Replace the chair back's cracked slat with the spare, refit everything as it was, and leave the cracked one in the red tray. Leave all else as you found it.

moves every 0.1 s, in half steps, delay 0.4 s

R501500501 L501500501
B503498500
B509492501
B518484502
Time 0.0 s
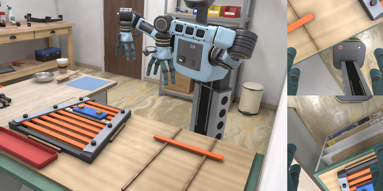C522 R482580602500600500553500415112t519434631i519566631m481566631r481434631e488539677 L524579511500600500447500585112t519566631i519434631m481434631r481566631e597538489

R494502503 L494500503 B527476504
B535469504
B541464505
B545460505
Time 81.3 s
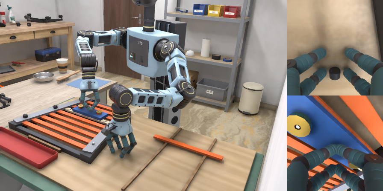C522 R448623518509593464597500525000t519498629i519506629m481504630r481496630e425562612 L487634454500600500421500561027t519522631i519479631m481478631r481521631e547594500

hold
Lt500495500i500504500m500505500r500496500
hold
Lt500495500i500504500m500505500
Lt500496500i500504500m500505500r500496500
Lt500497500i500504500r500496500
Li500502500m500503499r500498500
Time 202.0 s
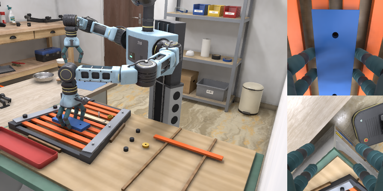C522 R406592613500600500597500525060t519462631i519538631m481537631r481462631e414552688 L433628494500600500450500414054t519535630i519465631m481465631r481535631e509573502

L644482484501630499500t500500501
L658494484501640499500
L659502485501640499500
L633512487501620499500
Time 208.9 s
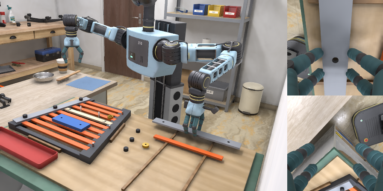C522 R406592613500600500597500525060t519462631i519538631m481537631r481462631e413552688 L561629488500600500449500414034t518525630i519475631m481475630r481525630e608558546

L501504501
hold
hold
hold
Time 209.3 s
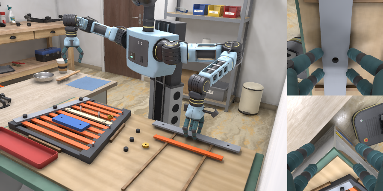C522 R406592613500600500597500525060t519462631i519538631m481537631r481462631e413552688 L561633487500600500449500414034t518525630i519475631m481475630r481525630e608558545

L500500503t500493498i500512497m500512497r500488497
L500502503t500501500i500501500m500501500r500499500
L500500503t500502500i500498500m500498500r500502500
L500496503t500504500i500496500m500496500r500504500
L501480501
L499460501t500502500e500498506
L486434506499500499500i500498500m500498500e502498507
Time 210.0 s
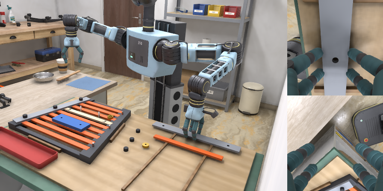C522 R406592613500600500597500525060t519462631i519538631m481537631r481462631e413552688 L561633487500600500449500414036t518526630i519474631m481475631r481526631e607558545

L464418512r500501500e498498496
L424428522498502496500e492496468
L388450532498502496500t500501500i500499500m500499500e479502431
L361476540498504496500e466508402
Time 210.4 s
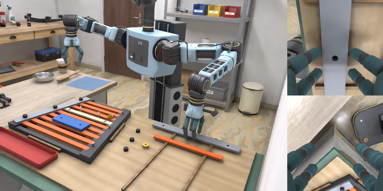C522 R406592613500600500597500525060t519462631i519538631m481537631r481462631e413552688 L561631487500600500449500414043t518530630i519471631m481471631r481530631e608558545

L347490543498504496500
L346498544498502496500
L344500546497502497500
L343500547497502497500
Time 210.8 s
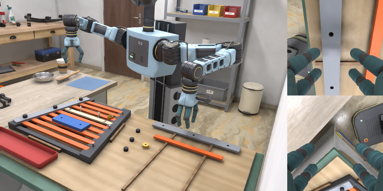C522 R406592613500600500597500525060t519462631i519538631m481537631r481462631e413552688 L550619490502600499448500414044t518530630i519470631m481470631r481530631e606557541

L342500549497502497500
L342500549497502497500
L342500546497502497500
L343502547497504497500
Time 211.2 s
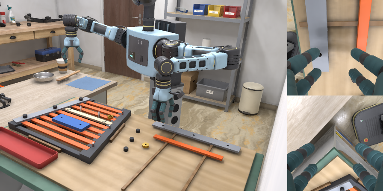C522 R406592613500600500597500525060t519462631i519538631m481537631r481462631e413551688 L526618497505600497447500415045t518531630i519470631m481470631r481530631e596559520

L347504546
L375514539497502500500
L412524530497502500500
L451522517
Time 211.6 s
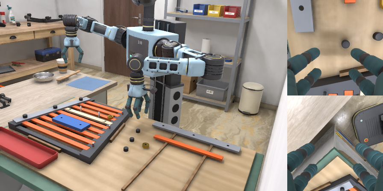C522 R406592613500600500597500525060t519462631i519538631m481537631r481462631e413551688 L500618504508600495446501416045t518531630i519470631m481470631r481530631e572565500

L479514508
hold
hold
hold
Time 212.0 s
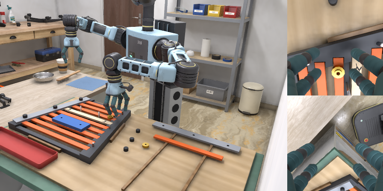C522 R406592613500600500597500525060t519462631i519538631m481537631r481462631e414551688 L478620510510599494445501417045t518531630i519470631m481470631r481530631e547570494

hold
L501504501500488500500t500496500i500505500m500504500r500496500
L501506501500478500500
L501506501500478500500m500504500r500496500
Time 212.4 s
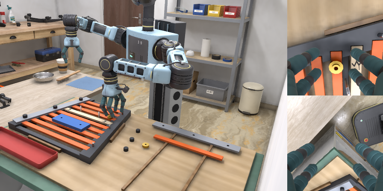C522 R406592613500600500597500525060t519462631i519538631m481537631r481462631e414551688 L475622511509599494444500417045t518531630i519470631m481470631r481530631e544571493

Lt500496500i500504500m500504500r500496500
L501506501i500503500m500504500r500496500
L501510501t500497500i500506499m500506499r500494499
L501512501i500501500m500502500r500498500
L501514501t500495499i500509498m500508498r500492498
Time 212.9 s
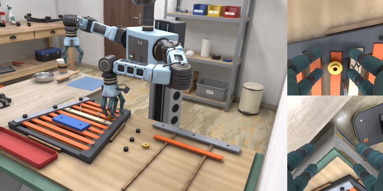C522 R406592613500600500597500525060t519462631i519538631m481537631r481462631e414551688 L475623511510599494452500412038t518527630i519473631m481473631r481527631e543572494

L501512501t500501501i500500501m500499501r500501501
L501512501t500495499i500508498m500508498r500492498
L501510501t500502501i500496501m500497501r500503501
L501510501m500497501r500503501
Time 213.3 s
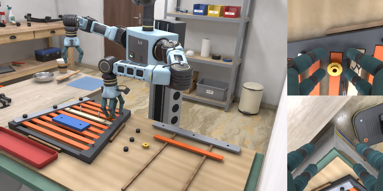C522 R406592613500600500597500525060t519462631i519538631m481537631r481462631e414551688 L475624511510599495454500411030t518524630i519478631m481478630r481523630e543572494

L501510501m500495501r500505501
L501508501
L501504501
hold
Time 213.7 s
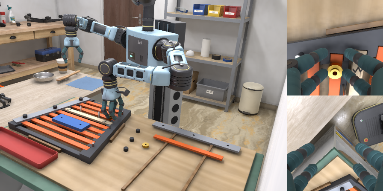C522 R406592613500600500597500525060t519462631i519538631m481537631r481462631e414551688 L475626511510599495454500411023t518521630i519482630m481481630r481519630e543573494

hold
L503500500t500495500i500505500m500504500r500495500
hold
Lt500495500m500504500
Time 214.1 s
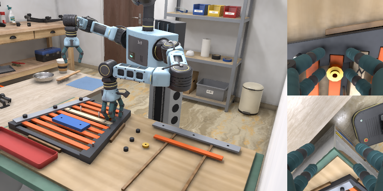C522 R406592613500600500597500525060t519462631i519538631m481537631r481462631e414551688 L475628511510599495454500411030t518524631i519477631m481477631r481524631e543573494

L503502500t500499500i500503499
Lt500496498i500509497m500508497r500492497
hold
Lm500507498
Lt500498499i500510497m500508497r500492497
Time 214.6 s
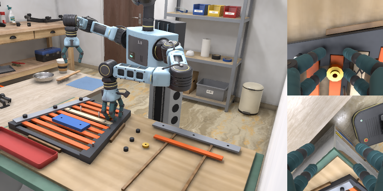C522 R406592614500600500597500525060t519462631i519538631m481537631r481462631e414551688 L475628511510599495454500411024t518519631i519479631m481479631r481520631e543573494

Lt500498499i500511496m500510497r500490497
Lt500497500i500511497m500511497r500489497
Lt500497499i500507498m500512496r500488496
Lt500497499i500505498m500513495r500487495
Lt500497499i500504498m500515495r500485495
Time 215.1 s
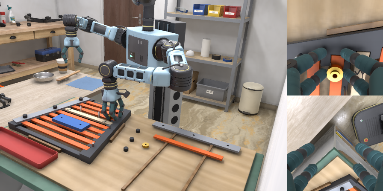C522 R406592614500600500597500525060t519462631i519538631m481537631r481462631e414551688 L475628511510599495454500411018t518515629i519481630m481480630r481519630e543573494

Li500504498m500516494r500484494
Lt500498499
Lt500507503i500488505m500502501r500499501
Lr500498501
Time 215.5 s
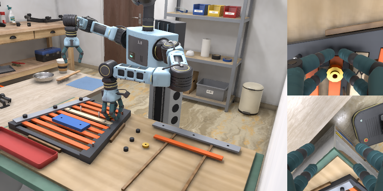C522 R406592613500600500597500525060t519462631i519538631m481537631r481462631e414551688 L475628511510599495454500411003t518512628i519493627m481481630r481519630e544573494

hold
Lm500504500r500496500
L501498501m500504500
L501496501t500501501m500505500r500495500
L501492501r500495499
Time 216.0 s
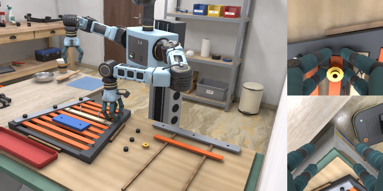C522 R406592613500600500597500525060t519462631i519538631m481537631r481462631e414551688 L475628511510599495454500411014t518516630i519486630m481480631r481520631e544573494

L501486501m500505499r500494499
L501484501m500506498r500494498
hold
Lm500507498r500493498
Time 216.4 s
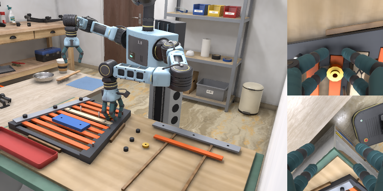C522 R406592613500600500597500525060t519462631i519538631m481537631r481462631e414551688 L475627511510599495454500411019t518518631i519483631m481480632r481520632e544573494

Lm500507497
Lr500492497
Lm500508497
hold
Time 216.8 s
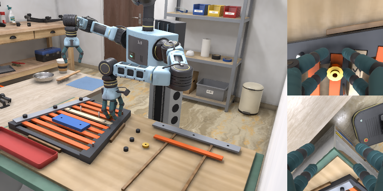C522 R406592613500600500597500525060t519462631i519538631m481537631r481462631e414551688 L475626511510599495454500411019t518518631i519483631m481480632r481520632e543573494

L503490500r500492497
L503474500m500509497r500491497
L512464481499510501500
L528462455497526503500m500510497r500491497
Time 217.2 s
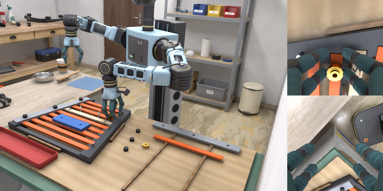C522 R406592613500600500597500525060t519462631i519538631m481537631r481462631e414551688 L475626511510599495454500411019t518518631i519483631m481480632r481519632e543573494

L549472422495544506500
L565484396492556506500m500510496r500490496
L574492380490562505500m500511496
L577496375487564502500
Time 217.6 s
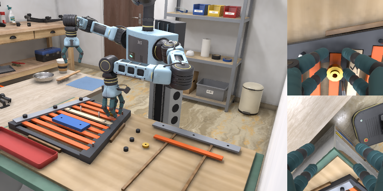C522 R406592613500600500597500525060t519462631i519538631m481537631r481462631e414551688 L477621508509599494449499414019t518518631i519483631m481480632r481519632e546571494

L578498373484566502500m500511496
L578498373483566501500r500489496
L578498373483566501500m500512496
L578498373482566499500r500488496
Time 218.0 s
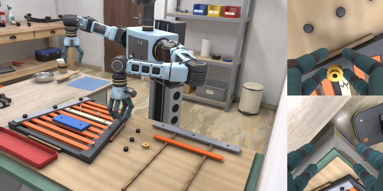C522 R406592613500600500597500525060t519462631i519538631m481537631r481462631e414551688 L486619492504599488427495432019t518518631i519483631m481481631r481519631e558568495

L578498373480564498500e553490528
L579500372479564496500e543494524
L579500372479564494500m500513496r500487496e530498520
L578498373477564492500e523500513
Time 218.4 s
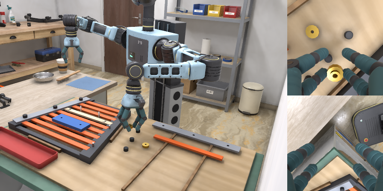C522 R406592613500600500597500525060t519462631i519538631m481537631r481462631e414551688 L498619471497598480408490463019t518518631i519483631m481481631r481519631e573565501

L578500373476564494500
L577502375474562492500r500486497
L569512389476556491500m500514496
L553524415478546491500
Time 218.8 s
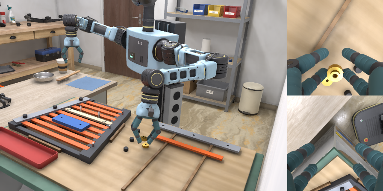C522 R406592613500600500597500525060t519462631i519538631m481537631r481462631e414552688 L510619449490596472401490500019t518518631i519483631m481481631r481519631e580563505

L535530448467530500500r500485495
L522528480448516514500m500515495
L514518502433506528500
L509512517429504535500e566490562
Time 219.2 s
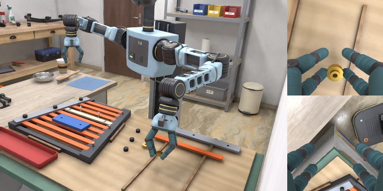C522 R406592613500600500597500525060t519462631i519538631m481537631r481462631e414552688 L523621428483592465407497537019t518518631i519483631m481481632r481519632e581563506

L502510524436504536500r500484494e557520556
Re499504499 L495512526450506530500m500516495e542544545
L494512521462506522500m500516494e530558539
L502506513469504515500r500484493e528584546
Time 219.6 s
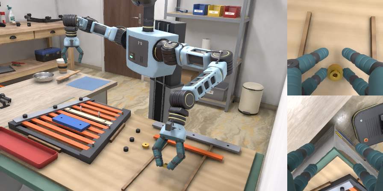C522 R406592613500600500597500525060t519462631i519538631m481537631r481462631e414552688 L527625423475577442410502543019t518518631i519483631m481481632r481519632e587562511

L505504510472502515500m500517494e522632564
L502506510472500515500r500484493e504672581
L492512512472502515500m500517493e483674580
L485510510481502512500r500483493e473624555
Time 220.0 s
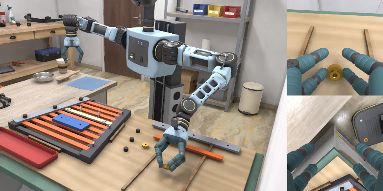C522 R406592613500600500597500525060t519462631i519538631m481537631r481462631e413552688 L527626426463553424410501544019t518518631i519483631m481481632r481519632e595566519

Lm500518493e481566529
hold
Lm500518493
hold
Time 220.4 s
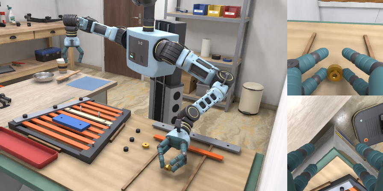C522 R406592613500600500597500525060t519462631i519538631m481537631r481462631e413552688 L528627427459537417410501544019t518518631i519482631m481481632r481519631e597590531

Lr500482493
L500498503m500519493
L500500503496500502500
L502502504489500506500
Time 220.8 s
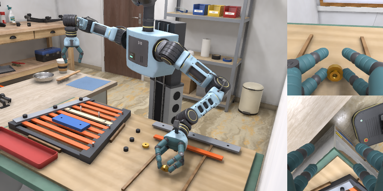C522 R406592613500600500597500525060t519462631i519538631m481537631r481462631e413552688 L527627427458534416410500544019t518518631i519482631m481481631r481519631e595598534

L504506504480500509500m500519492
L504510507479500511500m500520492r500481492
L502510507480500509500
L500508506486500506500
L502508504
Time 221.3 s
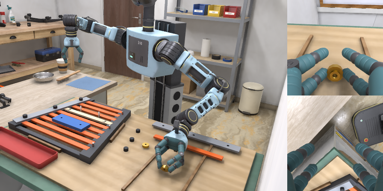C522 R406592613500600500597500525060t519462631i519538631m481537631r481462631e413552688 L527628427458532415410500545019t518518631i519482631m481481631r481519631e594600536

L503506506r500480492
L504502507m500521491
hold
hold
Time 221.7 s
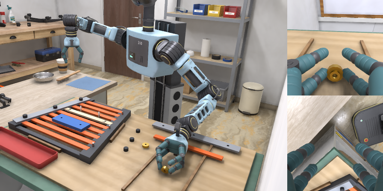C522 R406592613500600500597500525060t519462631i519538631m481537631r481462631e413552688 L527629428456521412410500545019t518518631i519482631m481481631r481519631e588611543

hold
Lr500479492
Lm500522491
hold
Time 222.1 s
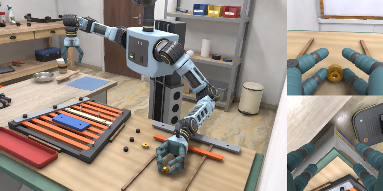C522 R406592613500600500597500525060t519462631i519538631m481537631r481462631e413552688 L527630428456519412410500545019t518518631i519482631m481481631r481519631e588612544

hold
L500498503500502500500
Lr500478491
hold
Lm500523490
hold
Lr500477491
hold
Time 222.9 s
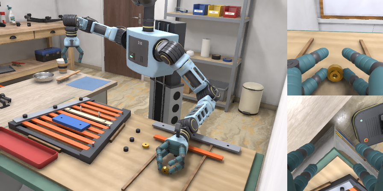C522 R406592613500600500597500525060t519462631i519538631m481537631r481462631e413552688 L527630429456519412411500545019t518518631i519482631m481481631r481519631e588612544

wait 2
L502500504501500499500m500524490
L503500506
L503500508503500500500r500476490
L503500508
L504500507
hold
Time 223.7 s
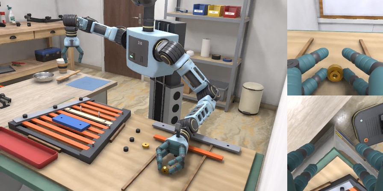C522 R406592613500600500597500525060t519462631i519538631m481537631r481462631e413552688 L527630429456520413411500545019t518518631i519482631m481481631r481519631e588611544

Lm500524489r500475489
hold
Lm500525489
hold
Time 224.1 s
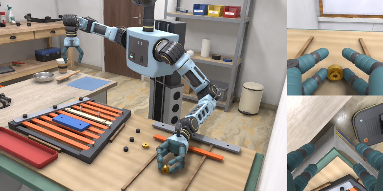C522 R406592613500600500597500525060t519462631i519538631m481537631r481462631e413552688 L528630430456521413411500545019t518518631i519482631m481482631r481519631e589611544

hold
L503500506501500499500r500474489
L504500507
L505498510
L505498510503500500500r500474488
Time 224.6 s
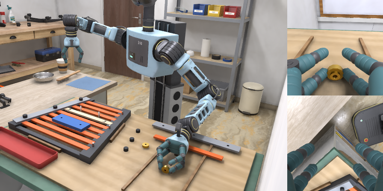C522 R406592613500600500597500525060t519462631i519538631m481537631r481462631e413552688 L528630430456521413411500545019t518518631i519482631m481482631r481519631e589611544

L505498510504500498500
L505498510m500526488
Lr500473488
hold
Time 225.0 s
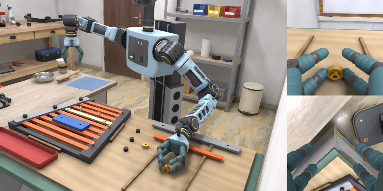C522 R406592613500600500597500525060t519462631i519538631m481537631r481462631e413552688 L528630431456522413411500545019t518518631i519482631m481482631r481519631e590610545

hold
hold
L501500501506498497500r500473487
L499498501513498493500m500527488
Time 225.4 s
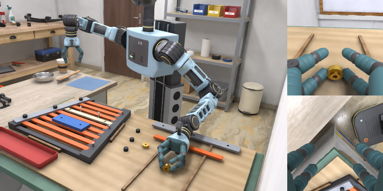C522 R406592613500600500597500525060t519462631i519538631m481537631r481462631e413552688 L529630432456523413411500545019t518518631i519482631m481482631r481519631e591609546

L500498500522498488500r500472487
L499498499531500485500
L500498497536500482500
L498498496540500480500
L497498494543500477500
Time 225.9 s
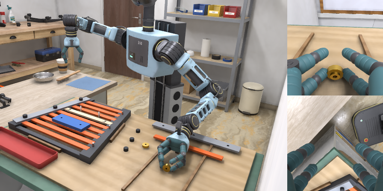C522 R406592613500600500597500525060t519462631i519538631m481537631r481462631e413552688 L529630432457526414411500545019t518518631i519482631m481482631r481519631e592608545

L496500496546500477500m500527487r500472486
L494500497546500477500
L494500497545500479500m500528487r500471486
L494500497542500479500
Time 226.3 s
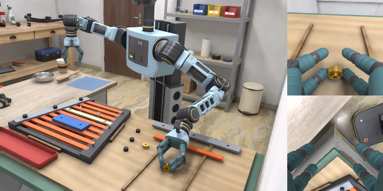C522 R406592613500600500597500525060t519462631i519538631m481537631r481462631e413552688 L529630431460546420410500544019t518518631i519482631m481482631r481519631e596597536

L497502497540500480500
L497502497536500482500
L499500499531500485500
L497500500520500491500
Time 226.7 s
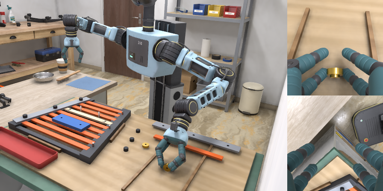C522 R406592613500600500597500525060t519462631i519538631m481537631r481462631e413552688 L529631430468569435410500544019t518518631i519482631m481481631r481518631e596583524

Lm500529487
Lr500471486
Lm500529486
hold
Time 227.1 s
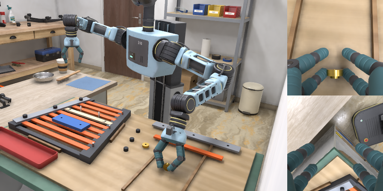C522 R406592613500600500597500525060t519462631i519538631m481537631r481462631e413552688 L528632430476584451411500545019t518518631i519482631m481481631r481518631e590577515

hold
L501494501m500530486
L501492501494500503500r500470485
L500490500482500508500
L501488499469500515500m500530485e527526536
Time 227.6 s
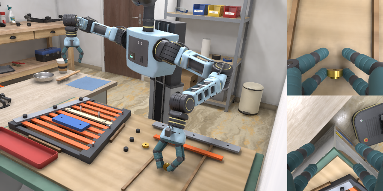C522 R406592613500600500597500525060t519462631i519538631m481537631r481462631e413552688 L528632430478587455411500545019t518518631i519482631m481481631r481518631e589575513

L499490499458500521500e534538551
L499492499451500526500
L499494499447500527500m500531485
L499496501444500527500
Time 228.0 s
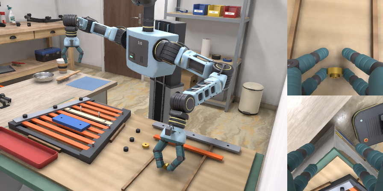C522 R406592613500600500597500525060t519462631i519538631m481537631r481462631e413552688 L528631430476584451410500545019t518518631i519482631m481481631r481518631e590576514

L500500503448502526500
L497502506453502524500
L499506507464502518500m500531484
L497508509474502514500r500469484
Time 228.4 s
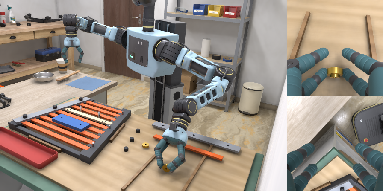C522 R406592613500600500597500525060t519462631i519538631m481537631r481462631e413552688 L528630428466563430410500544019t518518631i519482631m481481631r481518631e595582523

L500508508
L503506508492500503500
L505504510496500502500m500532484
L506504511
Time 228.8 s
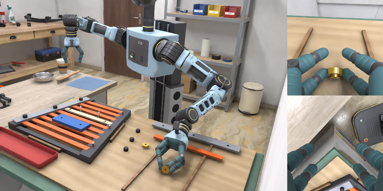C522 R406592613500600500597500525060t519462631i519538631m481537631r481462631e413552688 L527630428459538417410500544019t518518631i519482631m481481631r481518631e595598535

L506504511
L505502510m500532483
L504502507
Lr500468484
